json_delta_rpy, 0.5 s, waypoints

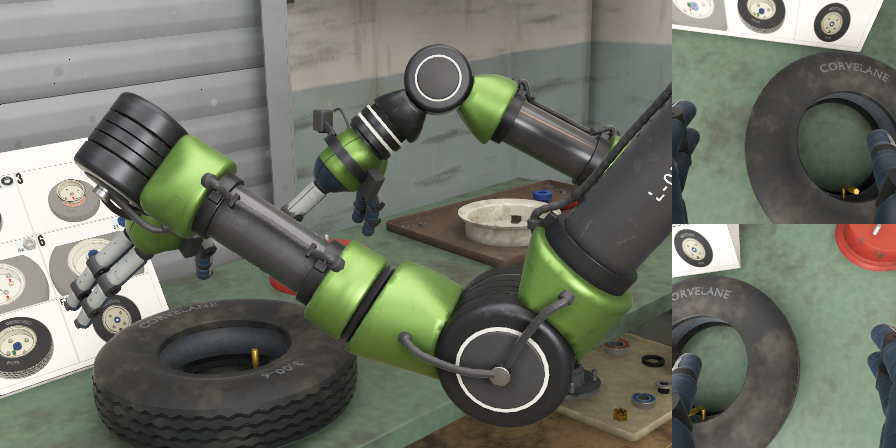R 668 191 178, 58 -1 -82, -4 -100 -2, 126, tips 0 -75 146, 12 74 147, -12 74 147. L 670 427 173, 61 0 -79, 1 -100 1, 126, tips 0 75 145, 12 -74 147, -12 -74 147. Base. Camera -150 869 505, 72 -63 -29, -66 -75 -4

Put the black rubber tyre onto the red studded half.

{"right": {"position": {"x": 3.7, "y": 36.7, "z": -5.7}, "rotation": {"roll": -1.5, "pitch": -2.5, "yaw": 2.5}}, "left": {"position": {"x": 0.1, "y": -0.6, "z": 0.0}}, "base": {"forward": -0.1, "left": 0.1, "turn_left": 0.0}}
